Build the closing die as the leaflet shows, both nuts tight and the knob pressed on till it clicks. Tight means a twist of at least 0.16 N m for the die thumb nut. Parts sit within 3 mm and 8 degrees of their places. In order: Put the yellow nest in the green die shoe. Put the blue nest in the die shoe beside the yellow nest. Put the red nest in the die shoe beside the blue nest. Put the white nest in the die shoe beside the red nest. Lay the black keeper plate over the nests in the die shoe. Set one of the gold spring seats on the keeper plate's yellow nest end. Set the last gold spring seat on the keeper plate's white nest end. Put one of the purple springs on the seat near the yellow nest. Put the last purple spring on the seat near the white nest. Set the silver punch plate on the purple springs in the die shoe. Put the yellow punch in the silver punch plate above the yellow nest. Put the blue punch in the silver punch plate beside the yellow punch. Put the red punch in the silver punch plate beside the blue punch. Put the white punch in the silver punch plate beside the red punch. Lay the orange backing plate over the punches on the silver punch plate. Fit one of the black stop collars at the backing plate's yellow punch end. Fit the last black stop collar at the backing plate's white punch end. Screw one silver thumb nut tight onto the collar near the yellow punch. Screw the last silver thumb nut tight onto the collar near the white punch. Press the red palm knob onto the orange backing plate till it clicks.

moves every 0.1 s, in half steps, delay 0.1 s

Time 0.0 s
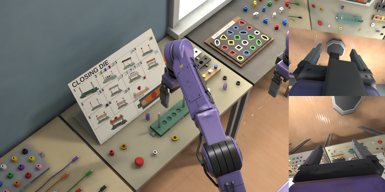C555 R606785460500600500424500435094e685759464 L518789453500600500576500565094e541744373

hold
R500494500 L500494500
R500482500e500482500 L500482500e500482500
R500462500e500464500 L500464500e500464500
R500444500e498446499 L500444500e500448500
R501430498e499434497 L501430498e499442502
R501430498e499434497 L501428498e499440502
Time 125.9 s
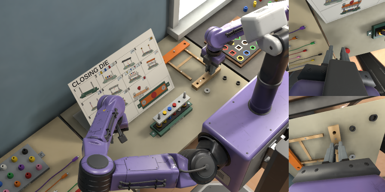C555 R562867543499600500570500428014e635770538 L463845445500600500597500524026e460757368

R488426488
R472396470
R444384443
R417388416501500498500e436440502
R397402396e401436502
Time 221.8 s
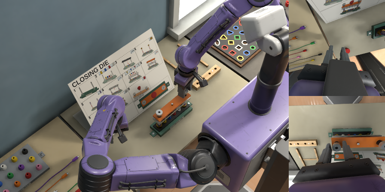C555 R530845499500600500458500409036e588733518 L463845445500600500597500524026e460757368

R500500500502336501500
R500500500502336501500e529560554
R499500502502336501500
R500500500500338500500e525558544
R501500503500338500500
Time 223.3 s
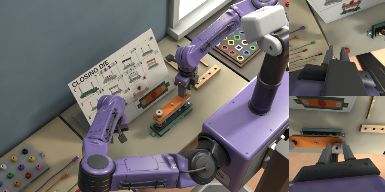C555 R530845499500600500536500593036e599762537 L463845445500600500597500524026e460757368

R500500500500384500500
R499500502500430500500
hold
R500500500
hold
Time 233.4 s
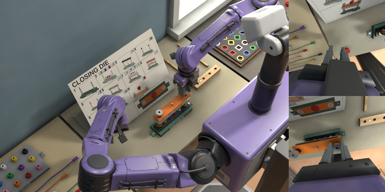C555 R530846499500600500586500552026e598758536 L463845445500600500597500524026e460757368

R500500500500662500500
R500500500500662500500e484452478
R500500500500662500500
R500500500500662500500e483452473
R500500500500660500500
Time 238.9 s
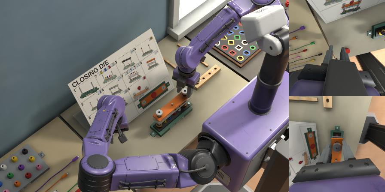C555 R530846499500600500594500465036e595750532 L463845445500600500597500524026e460757368

R502500501500334500500e518552523
R501500503500334500500
R500500500500334500500e514548517
R500500500499334502500
R500500500499334502500e515550515
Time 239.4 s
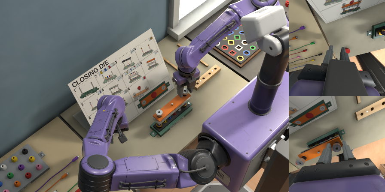C555 R530846499501600500575500566036e598760536 L463845445500600500597500524026e460757368

R500500500499334502500
R500500500500334500500e510544511
R500500500502334501500
R500500500500334500500e509546508
R500500500500342500500
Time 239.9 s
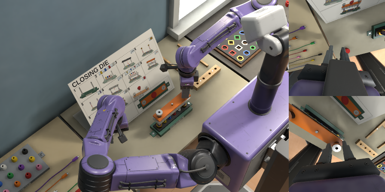C555 R530846499500600500477500597036e600768538 L463845445500600500597500524026e460757368

R500500500500382500500
hold
R500500500500468500500
hold
hold
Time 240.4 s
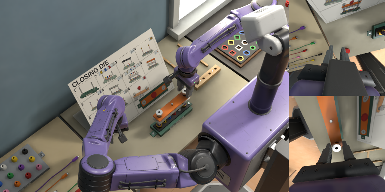C555 R530846499500600500432500573036e601771539 L463845445500600500597500524026e460757368

hold
hold
R500500500500500500464
hold
hold
hold
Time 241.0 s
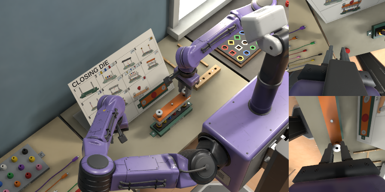C555 R530846499500600500431500573025e601771539 L463845445500600500597500524026e460757368

R499500502500508500500
R499500502500550500500
R499500502500596500500e495478496
R499500502500636500500
R499500502500656500500e495468496
R499500502500664500500
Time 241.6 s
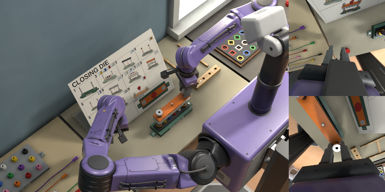C555 R530846499500600500481500598025e600767538 L463845445500600500597500524026e460757368

R499500502500668500500e491462492
R499500502500670500500
R499500502500670500500e489454486
R499500502500670500500e487456485
R499500502500668500500
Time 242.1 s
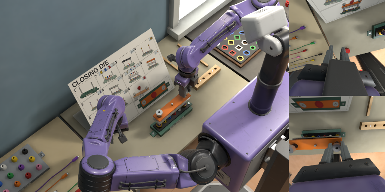C555 R530846499500600500578500563025e599760536 L463845445500600500597500524026e460757368

R499500502500668500500e486454483
R499500502500668500500
R499500502500670500500e485452478
R499500502500670500500
R499500502500670500500
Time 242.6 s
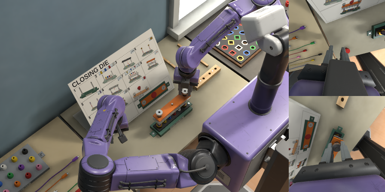C555 R530846499500600500592500461025e596751532 L463845445500600500597500524026e460757368

R499500502500668500500e478446466
R499500502500668500500
R499500502500668500500e476446459
R499500502498668499500
R500500500498668499500e472444449
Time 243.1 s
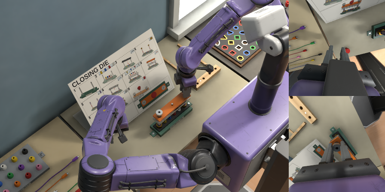C555 R530846499500600500508500400025e591740525 L463845445500600500597500524026e460757368

R500500500500668500500
R500500500500668500500e467444435
R500500500500668500500
R500500500500668500500
R500500500500668500500e466456424
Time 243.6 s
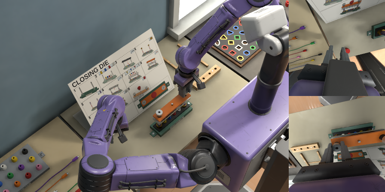C555 R530846499500600500415500447025e585729513 L463845445500600500597500524026e460757368

R500500500500666500500
R500500500500666500500
R500500500500666500500e467472422
R500500500500668500500
R499500502500662500500
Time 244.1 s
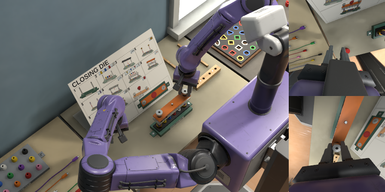C555 R530846498500600500413500550026e579723498 L463845445500600500597500524026e460757368

R499500502500622500500
hold
hold
hold
hold
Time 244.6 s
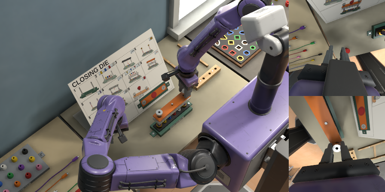C555 R530846499500600500450500587025e576721491 L463845445500600500597500524026e460757368

hold
R499500502500518500500
R499500502500532500500
R499500502500534500500
hold
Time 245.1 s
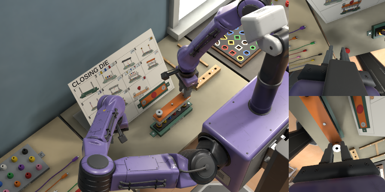C555 R530846499500600500459500591025e575721490 L463845445500600500597500524026e460757368

hold
hold
hold
R499500502500504500511
hold
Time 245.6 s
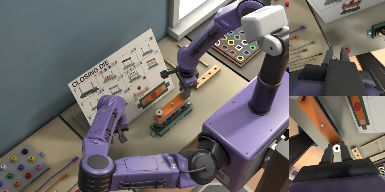C555 R530846499500600500464500593025e575721489 L463845445500600500597500524026e460757368

hold
hold
R503498499e505498504 L503500499
R504482500e514490502 L511506494498504499500
R505466502500496500500e527482503 L526516485492508499530
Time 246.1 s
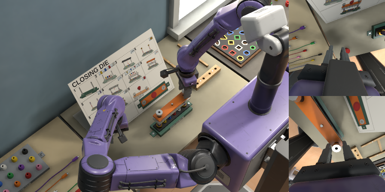C555 R530846499500600500465500594036e575721489 L463845445500600500597500524026e460757368

R510456511500478500500e541476511 L554534471482518496500
R520456520500452500500e552478527 L580550457471528496500
R532466532500424500500e560484548 L598562447465536496500
R542476543500402500500e567492566 L600568446462538497500
R554492556500382500500e574504585 L578564456470530498500
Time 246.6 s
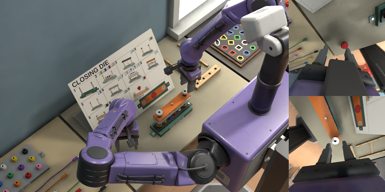C555 R534839503500600500438500578036e585717495 L477854437501599483600500507056e459756377

R565504566500368500500e584516598 L552556470479520497500
R569512572500358500500e589528605 L527536483
R570518574502354501500e597540603 L512520492
R565518576502352501500e601550599
R563520576502352501500e603560593
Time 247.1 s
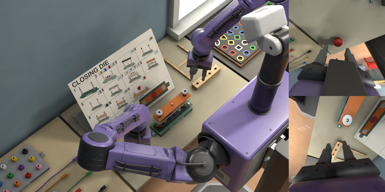C555 R546840516499600499400499500036e602722514 L484862433500597474600499498056e458758385

R558520578503352499500e605568585
R554520581503354499500e605574574
R553520584503358499500e602578562
R551520583501370498500e594576550
R542516573501394498500e576564536
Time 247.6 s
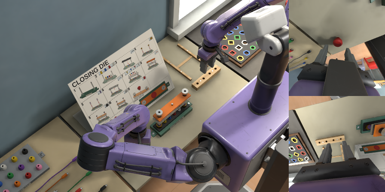C555 R557844531500600500441500419036e622736528 L484862433500597474600499498056e458758385

R534512556501424498500
R520508535502454501500
R510504517
hold
hold
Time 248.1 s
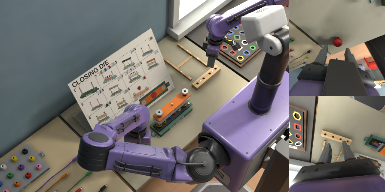C555 R561846538499600500472500404036e629742531 L484862433500597474600499498056e458758385

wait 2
L502514501
L503530499
L503548499
L503556499
L500548500
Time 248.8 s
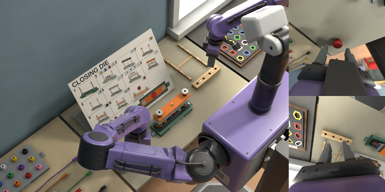C555 R561845538499600500472500404036e629742531 L484866433500597474600499499056e458760388

L500534500
L500518500
hold
hold
L500502500499500502460
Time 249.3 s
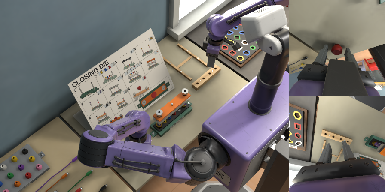C555 R561845538499600500472500404036e629742531 L484871433500597474600499498056e457763390

L500500500499500502460
L500500500500500500460
L500500500500500500490
L500500500500500500490
L500500500500500500490
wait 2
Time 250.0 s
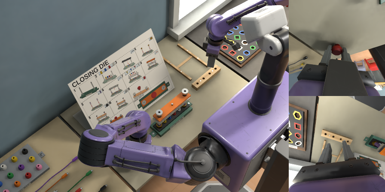C555 R561846538499600500472500404036e629742531 L484872433500597474600500498035e457763391

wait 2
L500486500e499498488
L505468502
L527440518500504500500
L554420537500508500500
L586412557500512500500e525446563
L611416575500514500500e534450591
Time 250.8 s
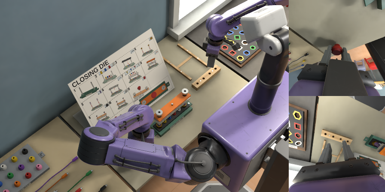C555 R561845538500600500472500404036e629742531 L490861437499597475600500496035e459757393

L626422586500516500500e545456611
L632428593500516500500e557460623
L626428601500518500500e566464623
L616430614501518498500e573472617
L586434632501520498500e573484606
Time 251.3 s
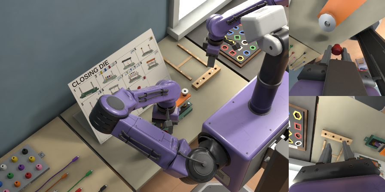C555 R561845538500600500472500404036e629742531 L512847455495597474599501485035e469749415

L557442645501520498500e569498596
L523454648501520498500e559510580
L498470639501516498500e548524569
L487494605e532530551
L486514568502506501500
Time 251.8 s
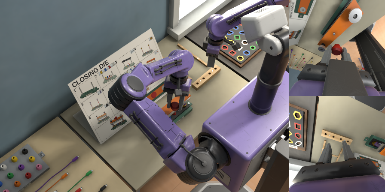C555 R561846538499600500472500404036e629742531 L518839481493596474596500473035e481750431

L489518535502504501500
L494514515
hold
hold
hold
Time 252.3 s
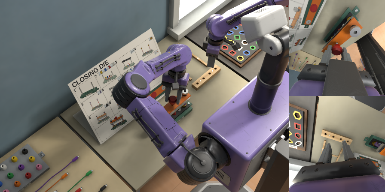C555 R561846538499600500472500404036e629742531 L517841485492597475596500472035e482753434

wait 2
L497504501
L497508503
L497514503
L497520501
L498524499
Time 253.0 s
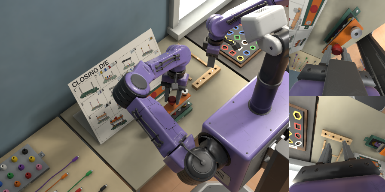C555 R561846538499600500472500404036e629742531 L517843486492597475596500472035e482754434

L500528500
L500530500
R500500500 L500530500
L500532500
L498536499e496524505
